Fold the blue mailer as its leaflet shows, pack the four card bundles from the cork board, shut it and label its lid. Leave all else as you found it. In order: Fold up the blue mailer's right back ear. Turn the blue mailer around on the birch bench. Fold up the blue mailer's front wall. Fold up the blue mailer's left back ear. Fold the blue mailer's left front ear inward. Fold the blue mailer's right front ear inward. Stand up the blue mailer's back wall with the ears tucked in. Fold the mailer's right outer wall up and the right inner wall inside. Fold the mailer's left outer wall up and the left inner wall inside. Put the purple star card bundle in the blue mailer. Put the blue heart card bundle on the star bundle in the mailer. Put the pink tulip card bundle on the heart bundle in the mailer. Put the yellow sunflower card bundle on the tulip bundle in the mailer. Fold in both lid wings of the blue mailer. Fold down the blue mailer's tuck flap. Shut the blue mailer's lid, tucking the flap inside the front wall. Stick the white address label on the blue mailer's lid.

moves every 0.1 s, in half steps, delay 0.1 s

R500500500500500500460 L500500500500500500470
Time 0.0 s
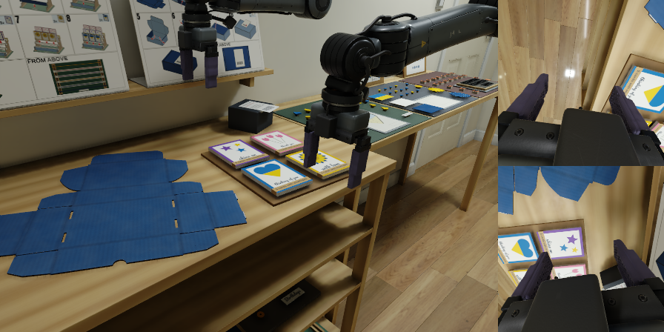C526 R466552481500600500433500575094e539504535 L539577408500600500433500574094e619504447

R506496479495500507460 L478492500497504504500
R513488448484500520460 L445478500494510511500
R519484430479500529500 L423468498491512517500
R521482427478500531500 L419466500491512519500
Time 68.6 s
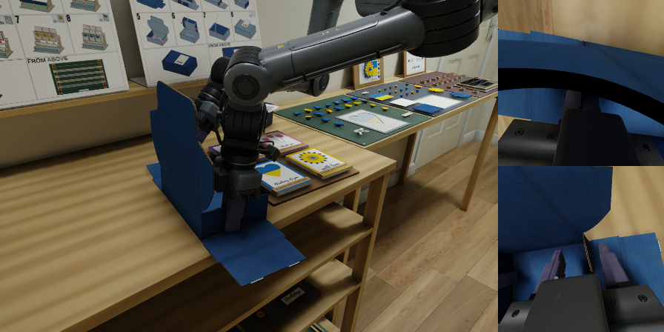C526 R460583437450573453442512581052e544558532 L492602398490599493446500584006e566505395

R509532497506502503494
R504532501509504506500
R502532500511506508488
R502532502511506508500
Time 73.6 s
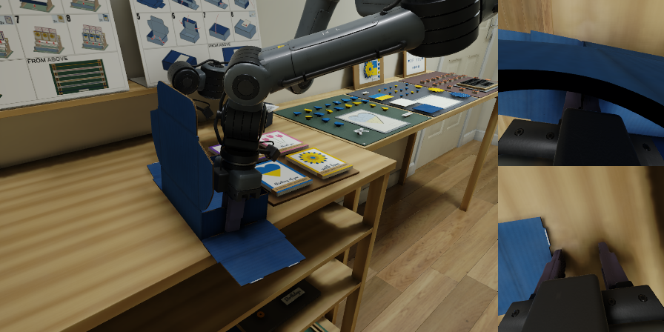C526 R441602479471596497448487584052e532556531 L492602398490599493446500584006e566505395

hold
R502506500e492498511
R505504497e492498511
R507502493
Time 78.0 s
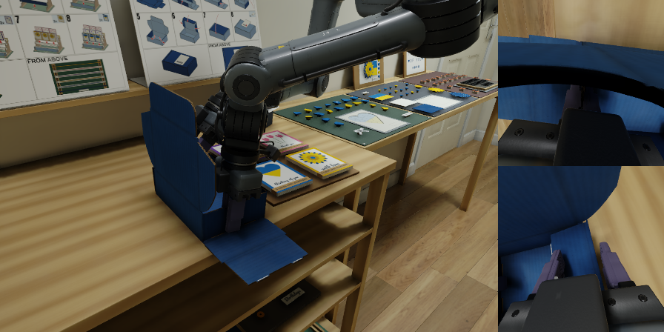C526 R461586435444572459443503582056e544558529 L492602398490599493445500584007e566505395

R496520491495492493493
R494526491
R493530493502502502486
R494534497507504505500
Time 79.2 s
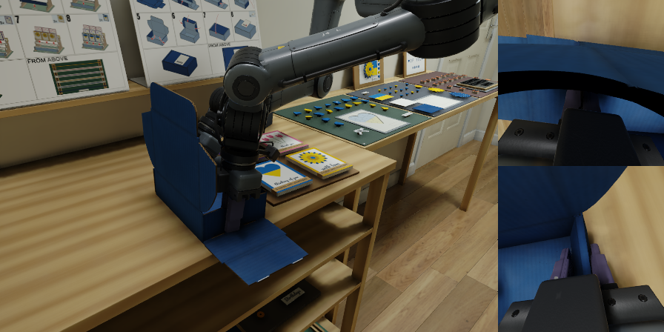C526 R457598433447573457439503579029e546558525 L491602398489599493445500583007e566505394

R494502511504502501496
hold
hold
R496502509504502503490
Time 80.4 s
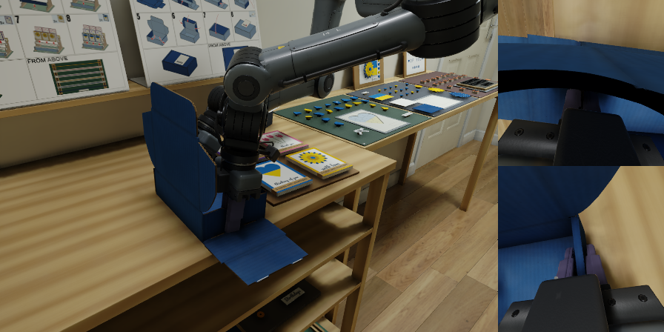C526 R457598434448573456439504579018e546558526 L492602398489599493445500583007e566505395

R499504504504502501510
hold
hold
hold
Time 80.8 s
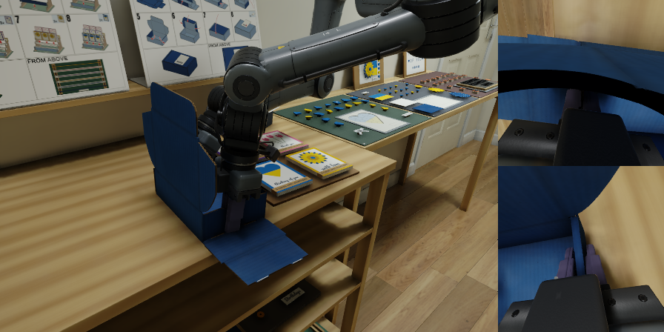C526 R457598435448573456439504579017e546558526 L492602398489599493445500583007e566505395

hold
hold
hold
hold
hold
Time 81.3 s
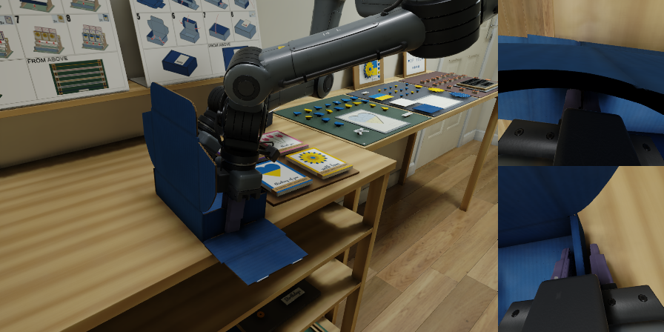C526 R457598435448574457439503579028e546558526 L492602398489599493445500583007e566505395

R500498502
R502496502
hold
hold
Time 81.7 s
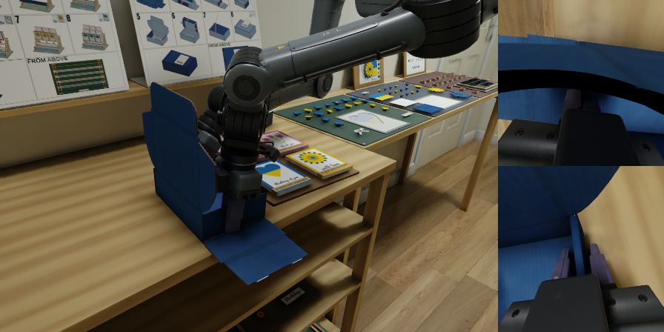C526 R457598435447574458439502579028e545558526 L492602398489599493445500583007e566505395

hold
R500500502500502500472
hold
hold
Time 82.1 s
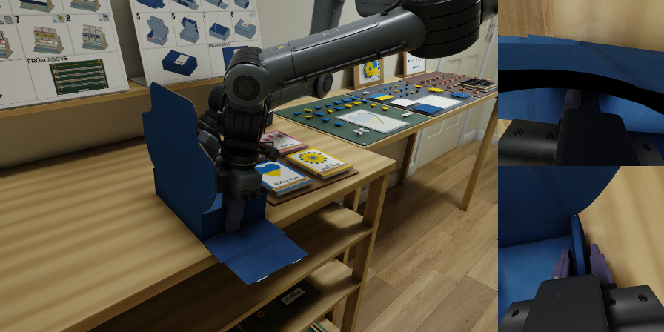C526 R457598435447574458440502580028e545558526 L492602398489599493445500583007e566505395

hold
hold
hold
R502502502502500502500
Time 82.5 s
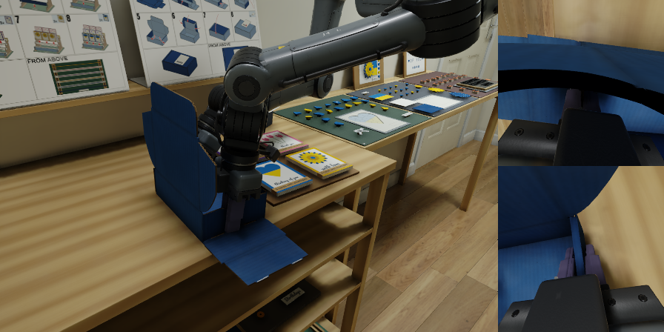C526 R457597435447574457440503580016e546558526 L492602398489599493445500583007e566505394

hold
hold
hold
R502502500502500500505 L504508501500500498505
L504504501500500498525
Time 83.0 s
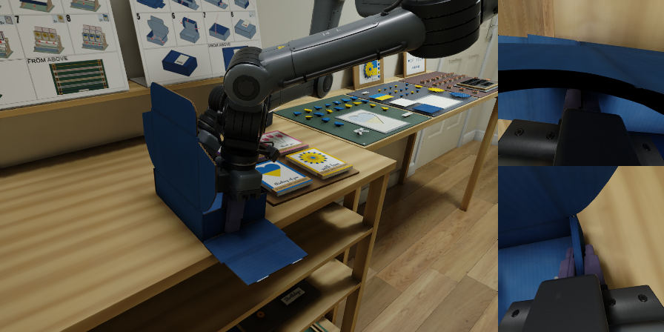C526 R456597435447573458440502580014e546558526 L491602398489599493445500583007e566505394

hold
hold
hold
L501496506
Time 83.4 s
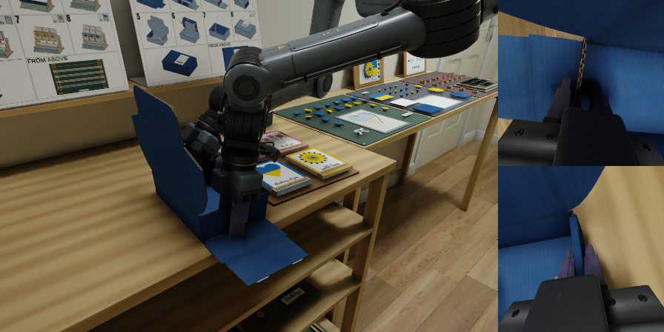C526 R457597435447574458440502580014e545558526 L492602398490599493445501583031e566505395

R500506502505500505500 L509458508502496500500
R499514504511500508505 L518418499500492500520
R499522504509500506500 L526422466494492501500
R499532504506500503500 L534448437487494502500
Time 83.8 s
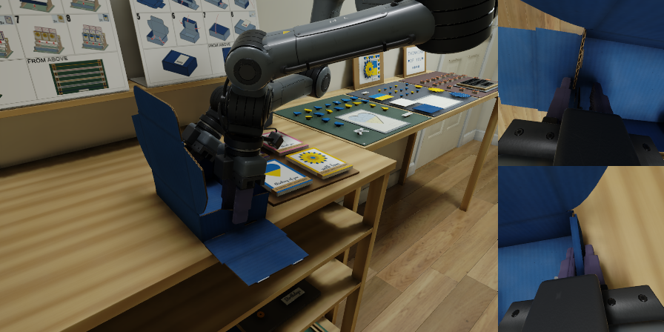C526 R457598435445573460440498580014e544558527 L494593399490599493443500582032e569502389

R501540504 L540474412481496503500e540476448
R501546504504500501505 L542490400479498502500
R501546504 L547504399484498501500
R501542504503500505510 L552514404487500502500
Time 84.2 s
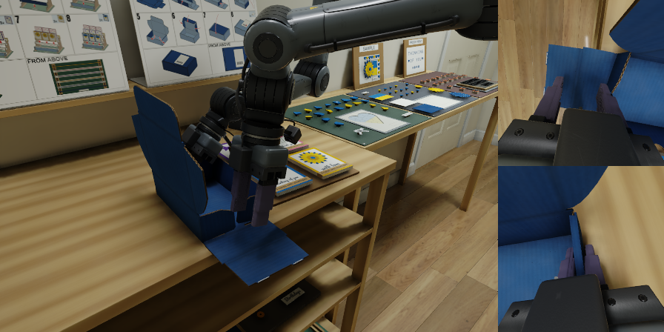C526 R457599435445574461439497580015e543557527 L502586381488597480440509579052e577497378

R499540504501500506506 L556528413
L559544423498500500500
L541570451e528522491
L522586480
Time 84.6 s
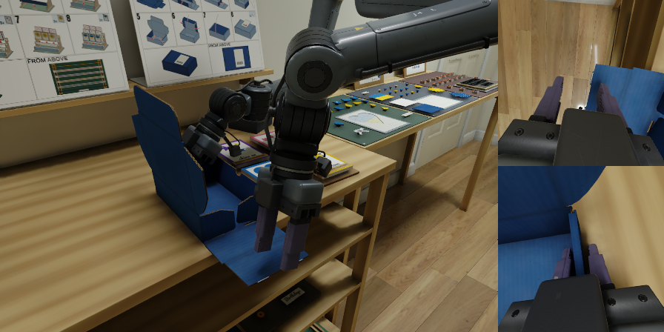C526 R457600435446575462439496579025e543557526 L513592361488596475440513579052e590499369

L507556495
L504518499
hold
hold
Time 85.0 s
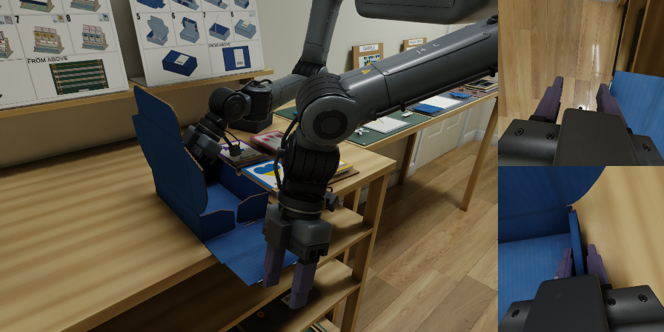C526 R457600436446576463439496579021e543557526 L515604358488596475440513579052e590504371

hold
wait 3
L506500499
hold
hold
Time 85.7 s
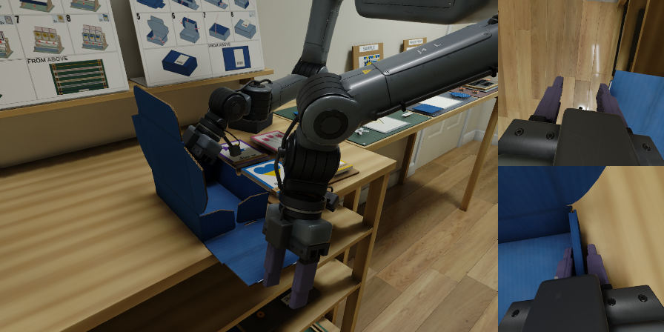C526 R457600436446576463439496579021e543557526 L515604358487596475440513579052e590504371

L504502501
hold
R500532500
R498516500500500510500
R498498498502500513495
R498496498
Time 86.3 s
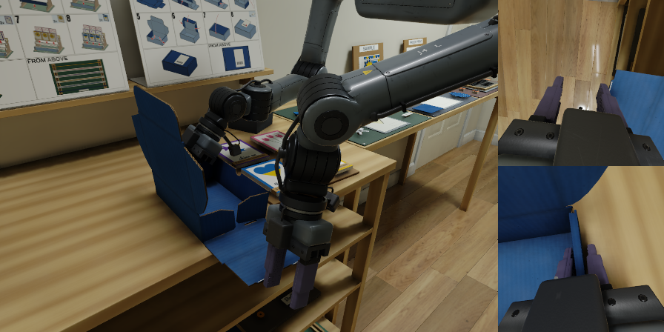C526 R457599436446576464439494579021e542557526 L515604358488596475440513579052e590504371

R498500498497500508495
hold
R500506500500500502495
hold
R502506500500500502495
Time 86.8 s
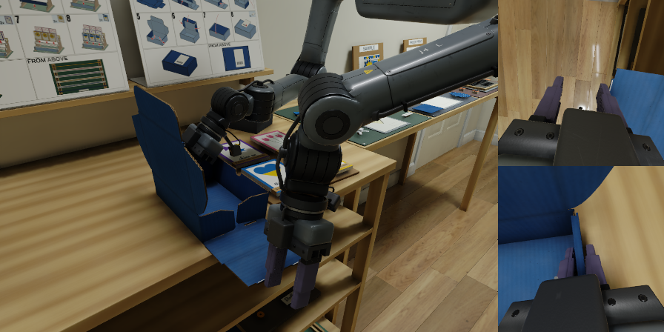C526 R456598435443574463439492579017e541557527 L516604358488596475440513579052e590504371

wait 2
R502506502502500502495
hold
R500510502500500502495
R500516502
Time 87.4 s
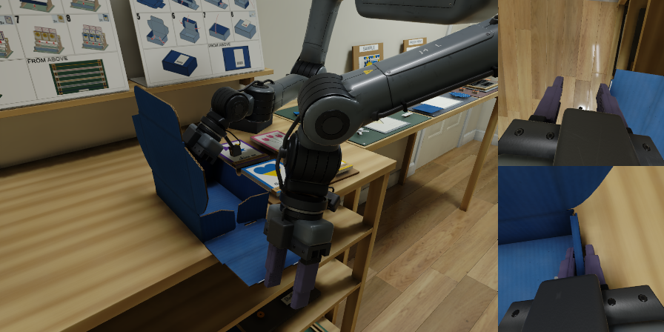C526 R456598435443574464439492579015e541557527 L516604358488596475440513579052e590504371

R500524502500500502504
R500534502500500500500
R500544502498500500500
R500554502
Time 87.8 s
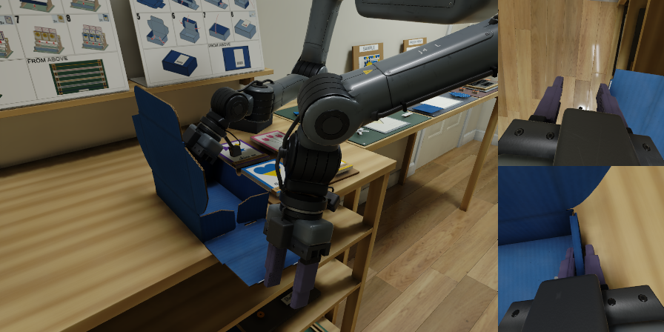C526 R456599435444574462439494579015e542557527 L516604358488596475440513579052e590504371

R500552502
R502500498500500500510
R502500498
hold
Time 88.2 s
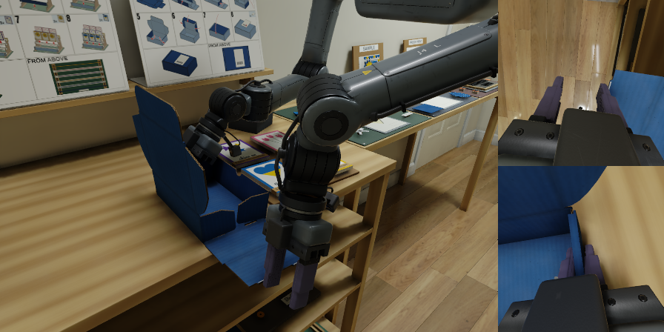C526 R457599435447577463440497580014e543557526 L515604358488596474440513579052e590504371

hold
hold
R500504502499500504495
hold
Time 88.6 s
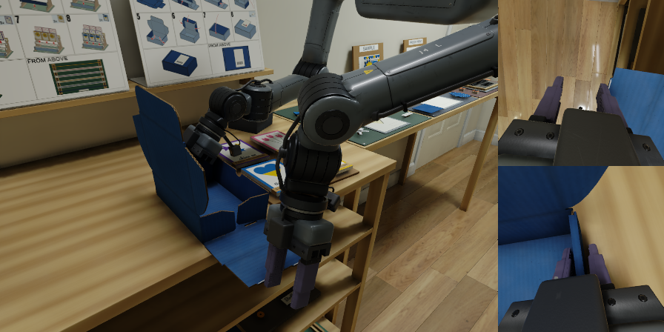C526 R457599435446575462440497580025e543557525 L516604358488596475440513579052e590504371

hold
R502504502500500502495
R502506502498500502482
R502512502493500503500
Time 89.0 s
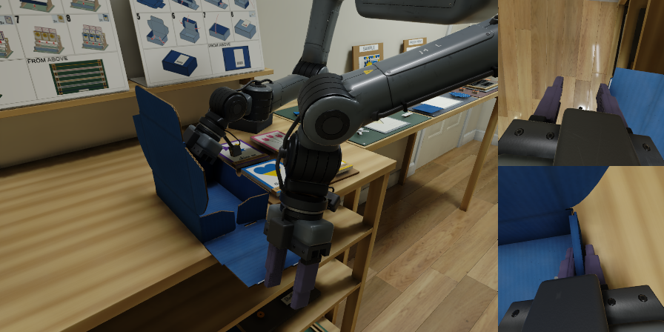C526 R457599435446575462440496580015e543557526 L516604358488596475440513579052e590504371

R502516502491500504500
R501518504 L497500504
R501518504 L493498505498498500500
L490498508
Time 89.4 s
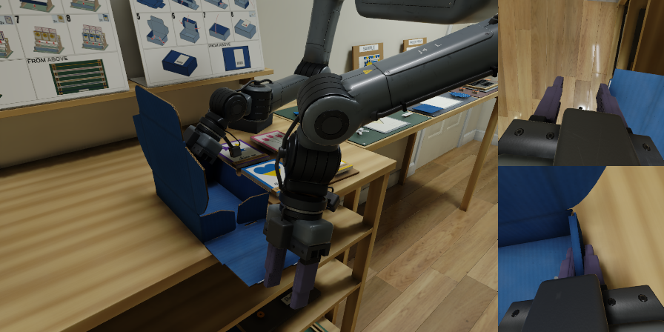C526 R457599434446574460440500580013e544557526 L515604358488596474440513579051e590504371

L491496515
L493490515504500503500
L491482515505502507500
L489472518508504514500
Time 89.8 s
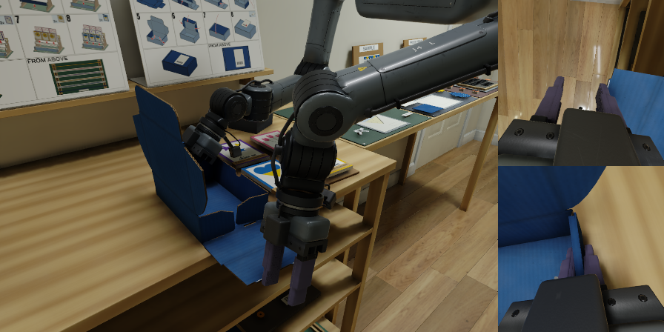C526 R457599434445574460440499580013e544557526 L515603358488596473438514577050e589503371

L486464520506506521500
L484460523501506531500
L483458527498506536500
L480454531496506536500e560490474
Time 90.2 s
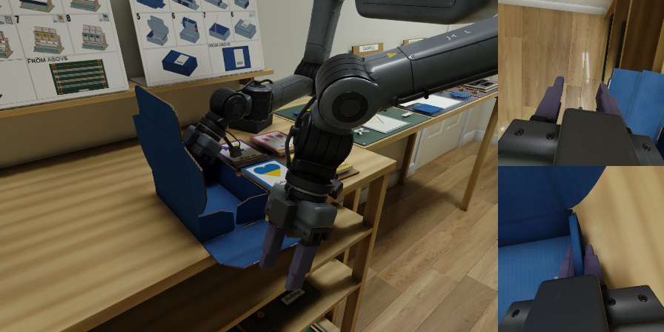C526 R456599434445574460440499580013e544557526 L513595360474593475439504579050e599501365

L480450535492504533500e546490482
L475448538490502531500e532496490
L472450542489502526500e519498493
L467456547490502523500e502500498
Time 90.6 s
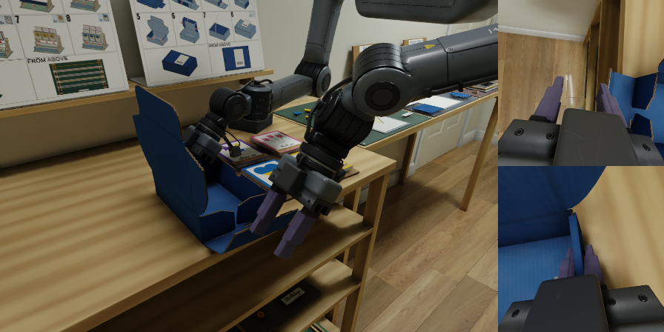C526 R457599434446574460440499580013e544557526 L508584367451582471441493581051e609500361

L465464551494502519500e487502504
L462476554498502512500e474506510
L462488554501502504500e463510516
L462500554504502503500e458514521
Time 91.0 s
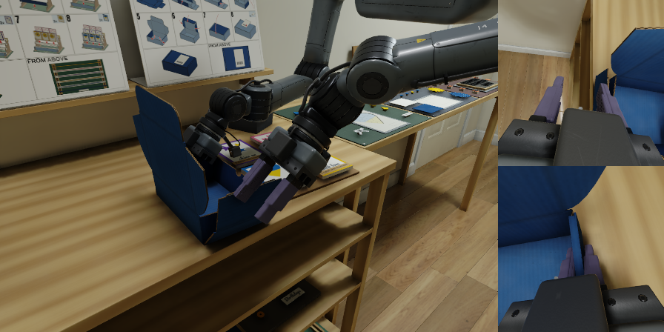C526 R457599434446574460440499580013e544557526 L500576377440573467443489581051e607500362

L465508549e460514521
L472516542502502500500e461514524
L478520535
L481524529
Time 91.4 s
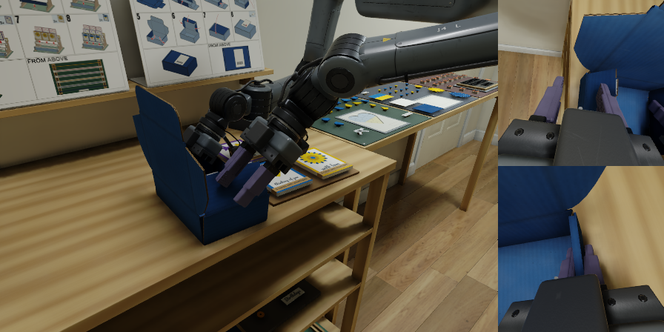C526 R457599434446574460440499580013e544557526 L491577388438572469444487582052e598503367

L483526529
L483528525
L486530522500500498500
L493532515498500498500
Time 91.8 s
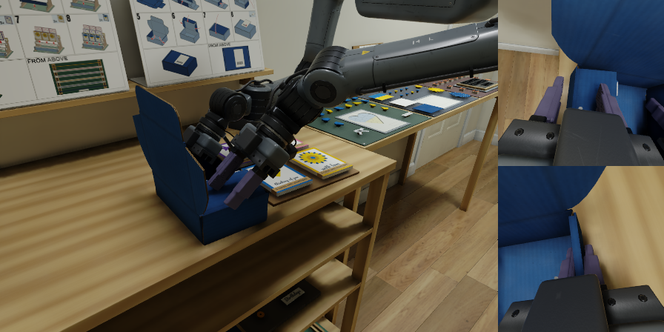C526 R457599434446574460440499580013e544557526 L487582393438572469444487582051e592507371

L499534508495498495495e479508517
L502534502489496492500
L502536498487494492488
L509540496490494490500
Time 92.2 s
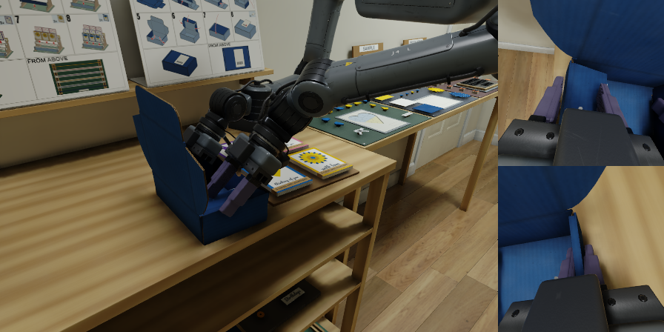C526 R457599434446574460440499580013e544557526 L485588396441573465442492581051e587509376

L506538499493496493500
L505536497
L507532497498500498500
hold
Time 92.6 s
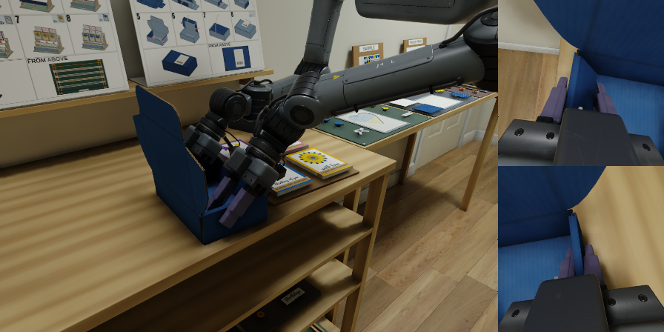C526 R457599434446574460440499580013e544557526 L486596395445573459440499580040e585513380

L505506497500500500485
L510502492
L512500488
L510498488
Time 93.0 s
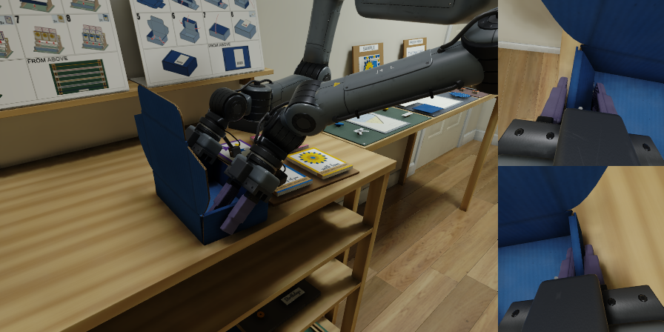C526 R457599434446574460440499580013e544557526 L487598394445573459440500580040e585513380

L508498491
hold
hold
L506500491498498498490
